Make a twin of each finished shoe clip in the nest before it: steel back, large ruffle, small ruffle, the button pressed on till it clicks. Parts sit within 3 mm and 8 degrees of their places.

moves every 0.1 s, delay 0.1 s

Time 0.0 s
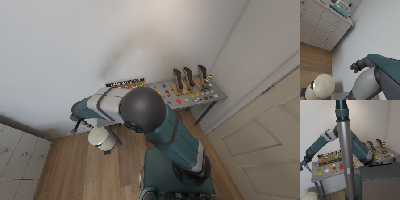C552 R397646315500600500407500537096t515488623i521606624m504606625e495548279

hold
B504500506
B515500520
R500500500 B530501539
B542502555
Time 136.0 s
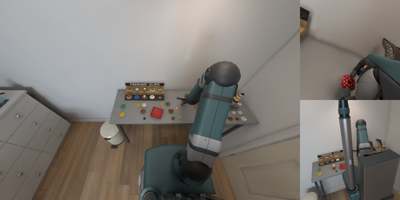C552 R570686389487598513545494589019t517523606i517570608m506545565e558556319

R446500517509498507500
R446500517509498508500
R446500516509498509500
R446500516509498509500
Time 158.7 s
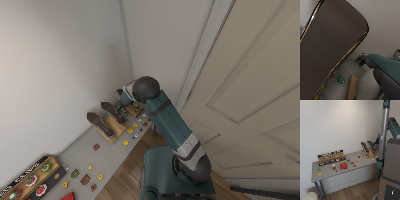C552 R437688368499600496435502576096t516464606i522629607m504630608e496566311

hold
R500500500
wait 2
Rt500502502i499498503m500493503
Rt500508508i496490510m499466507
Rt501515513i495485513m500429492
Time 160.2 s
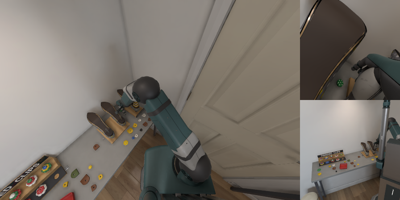C552 R436688369497600497436500577066t516492624i515603625m506544575e496566311

R499504502t500511494i500487497
R498503502500501501500t500511487i500490491
R498502502t501510485i501487483
R498503502501501501500t501512488i501489485
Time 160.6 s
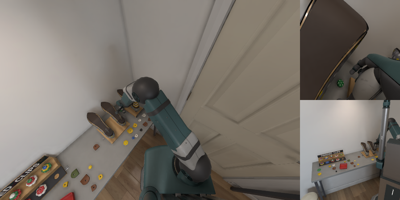C552 R436690369496600497437499578039t516511616i516585620m506544575e495568312

R499503502t501513493i501490490
R499503502500501501500i501490497
R499503501500501501500t500501499i500497499m500500499
R499504501t500500499i500496500
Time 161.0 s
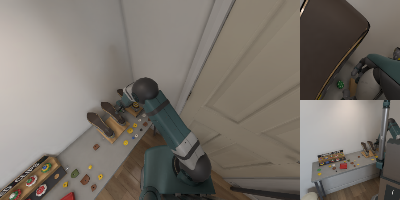C552 R435691370494600498438498578019t517524606i517571607m506544575e495569312

R499504501500501501500t500499500i500498500
R498503502t500501500
R498503502501501501500t500499500i500499500
R498503502t500503499i500497499m500500499
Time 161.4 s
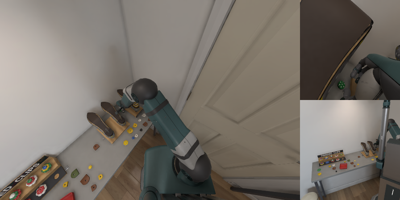C552 R434693371493600498439497579018t517523606i517569607m506544574e494570313

R499503502500501501500t500501500i500499500m500500501
R499503502500501501500t500504499i500497499m500500499
R499503502t500500501i500501501m500500501
R498503501501501501500t501500501
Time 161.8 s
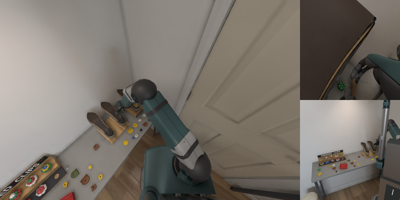C552 R434694372492600498440496580015t517525606i517567607m506544573e493572314

R498503501
R499504501500501501500
R500505501
R500507501
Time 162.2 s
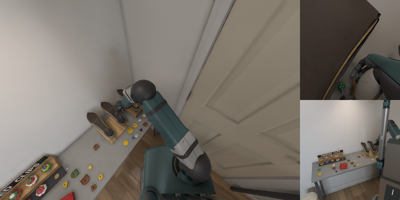C552 R433695372490600499440495580016t517525607i517569608m506544574e493573314

R500508500
R500509500
R500509500
R500508500
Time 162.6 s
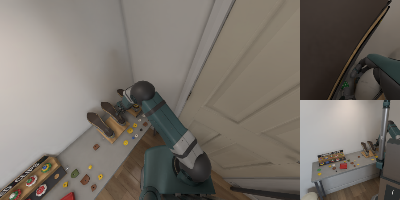C552 R433699372490600499440495580016t517525607i517569608m506544574e492576316

R500507500
R500506500
hold
hold
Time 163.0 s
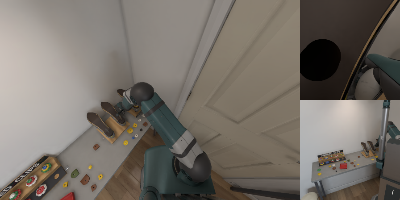C552 R433702372490600499440495580016t517525607i517569608m506544574e491578316

hold
Rt500505500i500495500
hold
Ri500495500
Ri501495500
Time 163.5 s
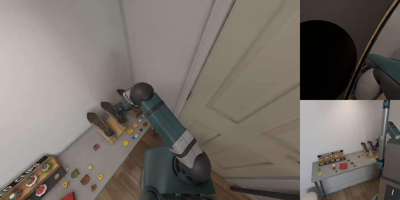C552 R433702372490600499440495580011t517529607i517565608m506544574e491578316

Rt500502500i501495500
Ri501495500
Rt500499499i500499499
Rt500501498i500498498m500500498
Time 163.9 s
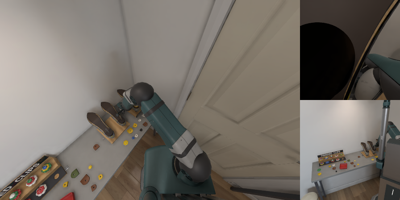C552 R433702372490600499440495580008t517530607i518561609m506544574e491578316

Rt500502498i500498498m500500497
Rt501504499i501496499m500500497
Rm500500497
Rm500500497
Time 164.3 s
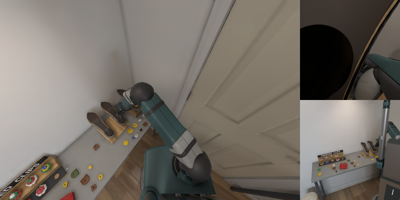C552 R433702372490600499440495580007t518530606i518561608m506544571e491578316

Rm500500497
Rt500503498i500496498m500500497
R501498499
R501492499500499499500m500500497
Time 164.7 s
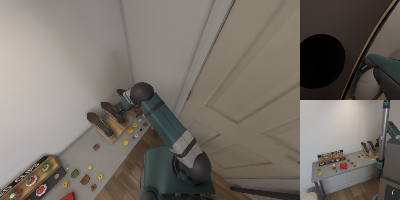C552 R433701372490600499440495580007t518531607i518561608m506544568e491577316

R504483497500498497500
R507473493500496495500i501495498m500500497
R513464487499494493500
R516456483499493492500
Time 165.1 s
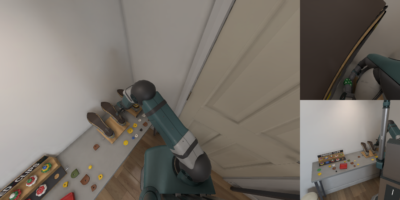C552 R435694370495600498437498578006t518531607i518561608m506544565e495568312

R518451480498494493500m500501498
R516449478498497495500
R512447477497501499500
R506448476497504503500
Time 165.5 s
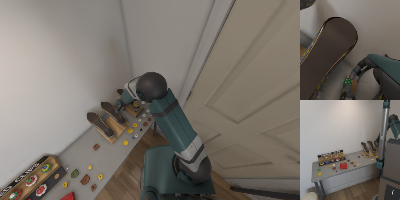C552 R442674362503600496432505573007t518531607i518561608m506545562e504552301

R493454473498506508500
R479462469498506511500
R467475465498503512500
R460488461499499511500
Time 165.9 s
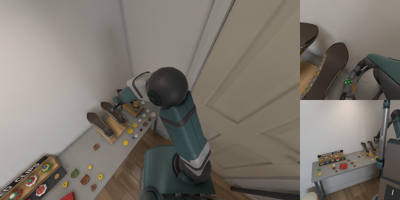C552 R439657352493600494437500578007t518531607i518561608m506545562e510544292

R458497458499496509500
R460501455500493508500
R462503453501491507500
R464504451501490505500
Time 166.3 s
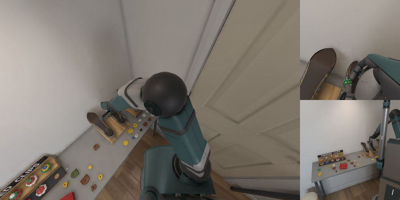C552 R421654334479597492433491573007t518531607i518561608m506545562e505544284

R465506451501489504500
R466507451501489503500
R466509450501488502500
R466510450502487501500
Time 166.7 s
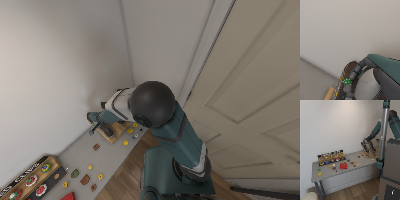C552 R407657314475596490423486562007t518531607i518561608m506545562e498546279

R466511452502487501500
R466512453502488500500
R464513453502488500500
R464514454503488500500
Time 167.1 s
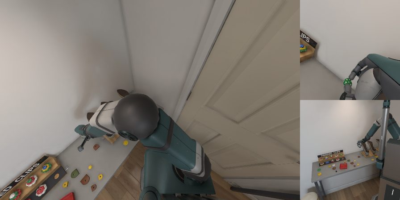C552 R393662295477597489413485547007t518531607i518561608m506545562e488552274

R463514454503488501500
R463513455503488501500
R463513455503488501500
R463514456503489500500
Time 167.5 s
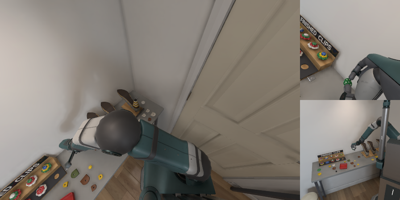C552 R378667277479597490406483530007t518531607i518561608m506545562e478561268

R463514456503489501500
R463514457503490501500
R463514457503490501500
R463515457503490501500
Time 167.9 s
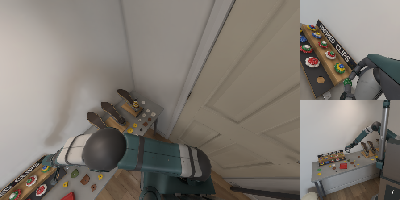C552 R363673260480598491403482515007t518531607i518561608m506545562e469574261

R463516457503490501500
R464517459503491502500
R467520463503492502500
R472522469502494502500
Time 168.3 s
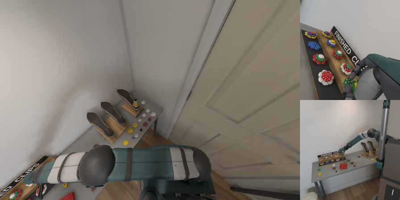C552 R348680243480598493402480501007t518531607i518561608m506545562e461592254

R482521480501496501500
R491517490
R497510497
R499504500500500501500
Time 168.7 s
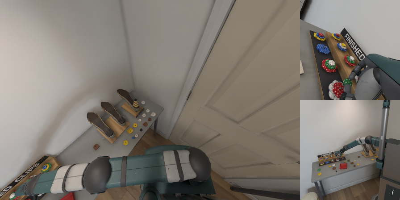C552 R341689235480598494402480495007t518531607i518561608m506545562e459605251

hold
hold
R501504500
R501509501
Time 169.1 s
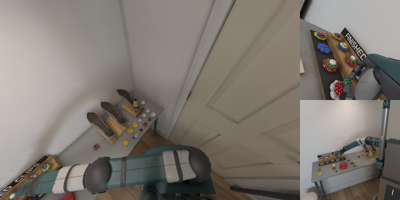C552 R341689235479598494402479495007t518531607i518561608m506545562e459606252

R501511501
R500509501
R500506500
R500505500
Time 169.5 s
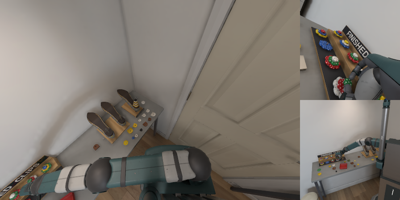C552 R341693236480598494402479495007t518531607i518561608m506545562e458609252

hold
hold
hold
R501504500
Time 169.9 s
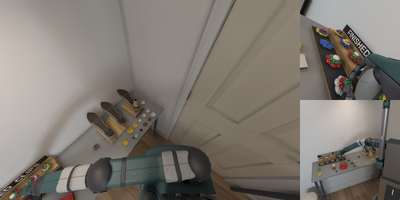C552 R341694235479598494402479495007t518531606i518561608m506545562e458609252

R501507500
R501509500
R501510500
R501510500
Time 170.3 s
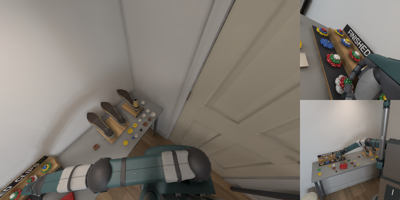C552 R340695235479598494402479496007t518532606i518562608m506545562e458610252

R501509500t500500501m500500501
R500505500
R500501500m500500502
R500500500
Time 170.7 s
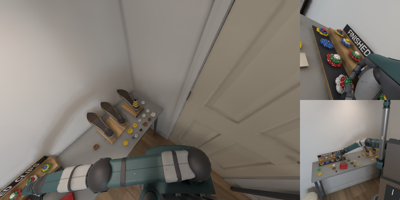C552 R341695235479598494402479496007t518531606i518562608m506545563e458610252

hold
hold
Ri500497498
Rt500501500i500499500
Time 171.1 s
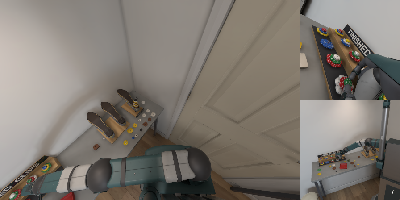C552 R341694235479598494402479495007t518531607i518561608m506545564e458610252

Rt500498500i500502500
Rt500495502i500504500
Rt499493501i499507499m500500501
Rt499493501m500499505
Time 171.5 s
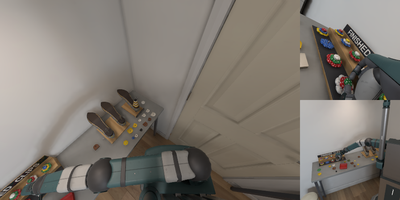C552 R341695235479598494402479495011t518529607i518564608m506545564e458610252

Rm500500506
Rt500497499i500501500m500500506
Ri500499500m500499505
Rt500499499i500499500m500499504
